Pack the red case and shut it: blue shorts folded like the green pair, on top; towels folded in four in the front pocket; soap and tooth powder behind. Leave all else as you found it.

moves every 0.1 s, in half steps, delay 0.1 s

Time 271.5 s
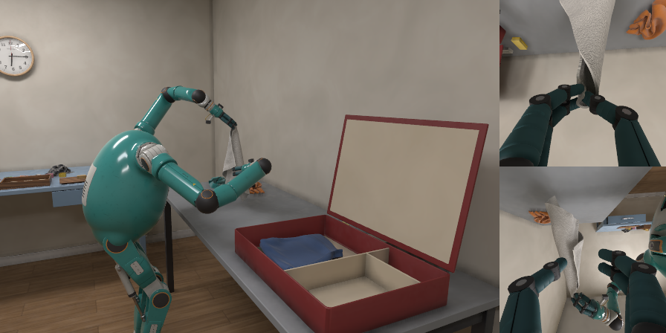C511 R491593685459526587409500458046t500468646i512531647m488531647e461604589 L479544740574564520474500597000t500506643i512494644m488493644e385503784

hold
hold
hold
hold
hold
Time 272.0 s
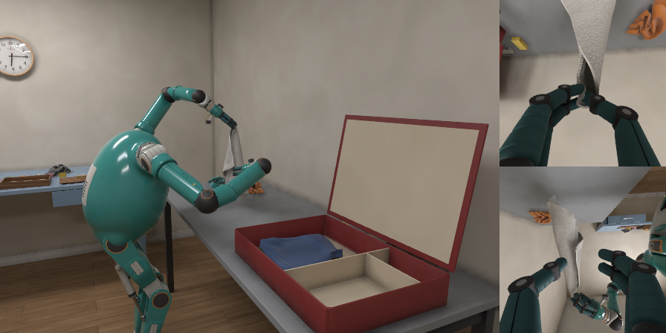C511 R491593685459526587409500458046t500468646i512531647m488531647e461604589 L479544740574564520474500597000t500506643i512494644m488493644e385503784

hold
hold
hold
hold
hold
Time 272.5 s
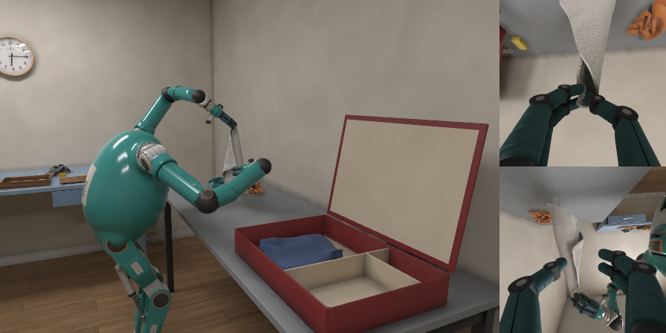C511 R491593685459526587409500458046t500468646i512531647m488531647e461604589 L479544740574564520474500597000t500506643i512494644m488493644e385503784

hold
hold
hold
hold
hold
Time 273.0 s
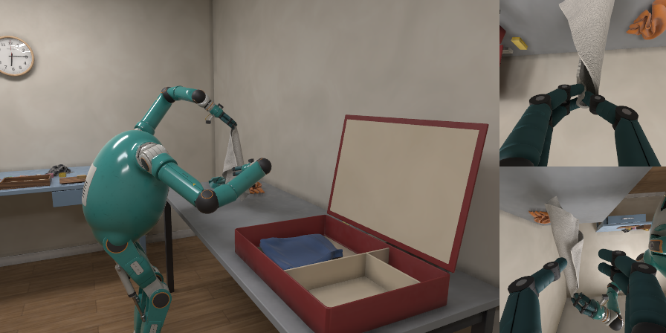C511 R491593685459526587409500458046t500468646i512531647m488531647e461604589 L479544740574564520474500597000t500506643i512494644m488493644e385503784

hold
hold
hold
hold
hold
hold
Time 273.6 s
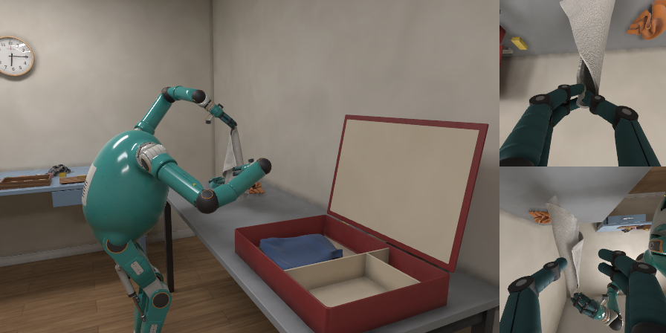C511 R491593685459526587409500458046t500468646i512531647m488531647e461604589 L479544740574564520474500597000t500506643i512494644m488493644e385503784

hold
hold
hold
hold
hold
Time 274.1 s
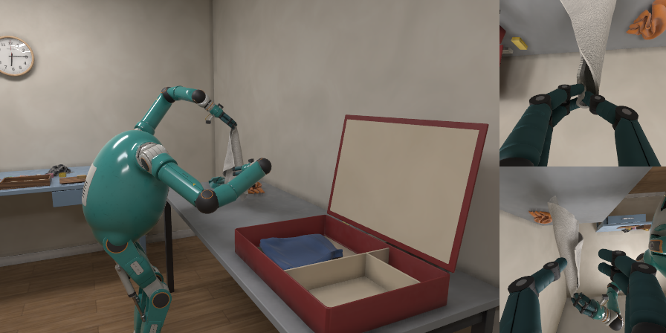C511 R491593685459526587409500458046t500468646i512531647m488531647e461604589 L479544740574564520474500597000t500506643i512494644m488493644e385503784

hold
hold
hold
hold
hold
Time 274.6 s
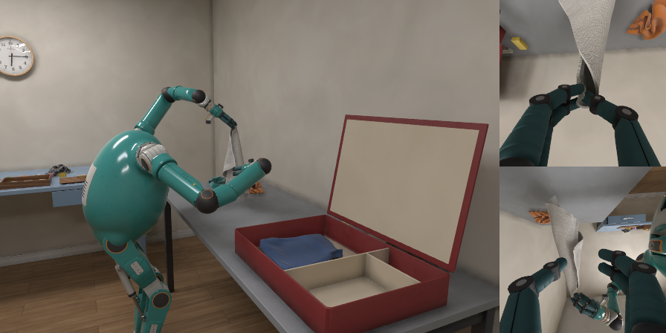C511 R491593685459526587409500458046t500468646i512531647m488531647e461604589 L479544740574564520474500597000t500506643i512494644m488493644e385503784

hold
hold
hold
hold
hold
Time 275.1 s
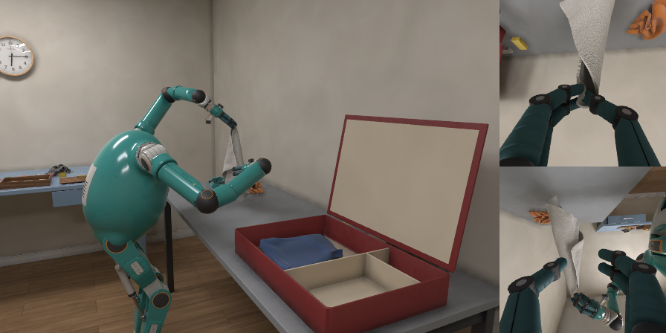C511 R491593685459526587409500458046t500468646i512531647m488531647e461604589 L479544740574564520474500597000t500506643i512494644m488493644e385503784

hold
hold
hold
hold
hold
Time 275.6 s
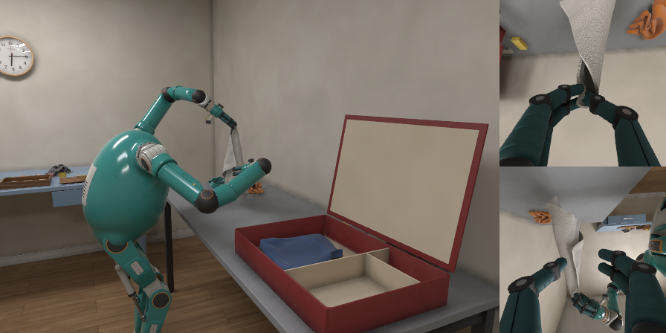C511 R491593685459526587409500458046t500468646i512531647m488531647e461604589 L479544740574564520474500597000t500506643i512494644m488493644e385503784

hold
hold
R500500504t500501500i500499500m500499500
R499500522
R499498541498500499500
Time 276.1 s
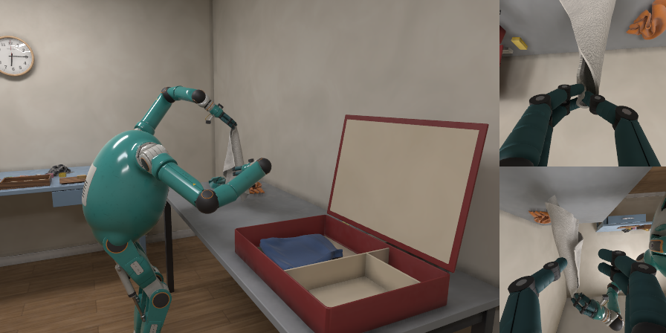C511 R491593687459526587409500458045t500468646i512530647m488530647e461604591 L479544740574564520474500597000t500506643i512494644m488493644e385503784

R501496551497500498500t500501500i500499500m500499500
R501496551497500498500
R499496550497500498500t500505499i500496499m500497499
R499496550497500498500t500501500i500499500m500499500
R501496551t500505499i500496499m500497499
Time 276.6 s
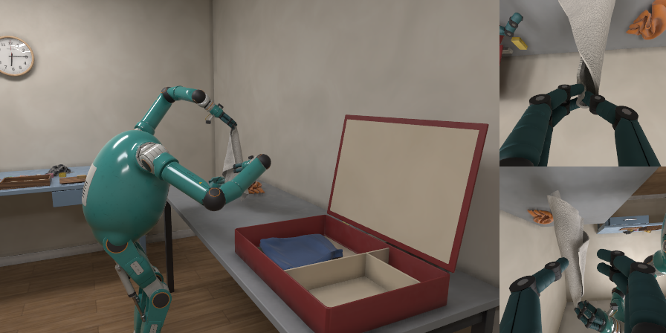C511 R491592701459530586410500457040t500471645i512528646m488528646e467604600 L479544740574564520474500597000t500506643i512494644m488493644e385503784

R499496550497500498500t500500501i500501500m500501500
R494498543t500500501i500499500m500499500
R491502536t500499500i500501500m500501500
R487504534498502499500i500499501m500499501
R486502533497500498500t500501499i500499500m500498500
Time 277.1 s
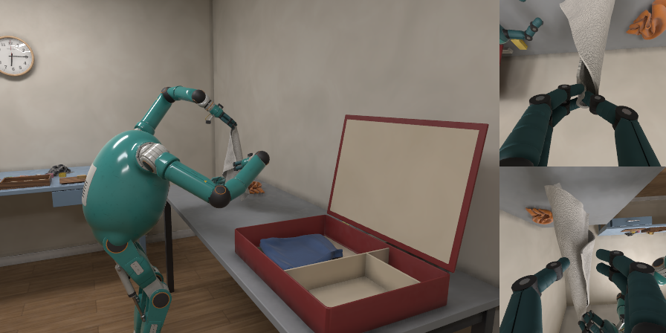C511 R490592712460532586410500457039t500472646i512528646m488528646e471604608 L479544740574564520474500597000t500506643i512494644m488493644e385503784

R486502533497500498500t500505499i500498500e510492515
R489502531497500498500t500501500i500499500
R494502519t500504499i500496499m500497499
Rt500498500i500499500m500499500
Rt500498501i500500501m500500501
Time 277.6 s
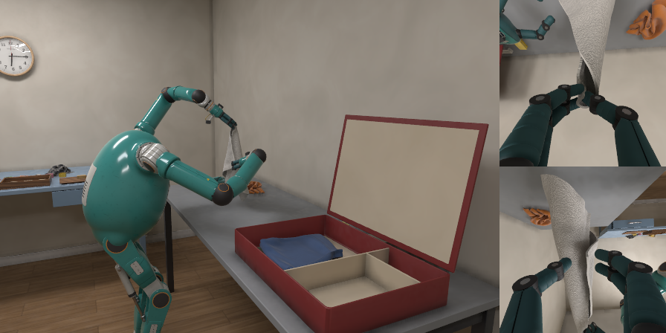C511 R487592719460534585410500457032t500475645i512524646m488525646e473603611 L479544740574564520474500597000t500506643i512494644m488493644e385503784

Ri500502501m500501501
Ri500501500
hold
R499500502t500501500m500499500
R492500507
R484500516t500502500i500499500
R481502521t500501500
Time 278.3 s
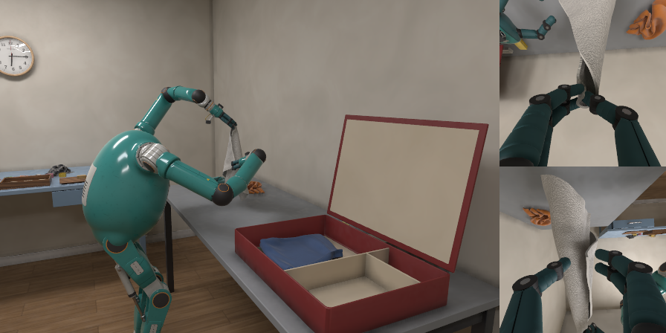C511 R486592719460534585410500457035t500473646i512526647m488525647e473603612 L479544740574564520474500597000t500506643i512494644m488493644e385503784

R483502522t500502500i500497500m500498500
R484502521t500505498i500497499m500496499
R484502523t500503500i500497500m500497500
R488502525t500505499i500496499m500496499
R489502524t500512496i500490497m500491497
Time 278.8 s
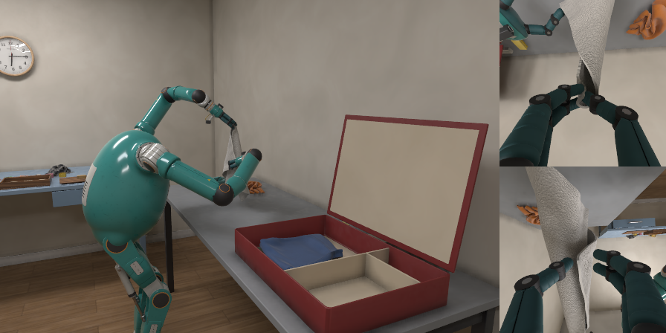C511 R482593726460534585410500457027t500478645i512523646m488522646e473605616 L479544740574564520474500597000t500506643i512494644m488493644e385503784

R492500514t500502500i500499500m500498500
R497500505t500496501m500502501
Ri500504502
Rt500499501i500499501m500499501
Rt500506499i500497499m500496499
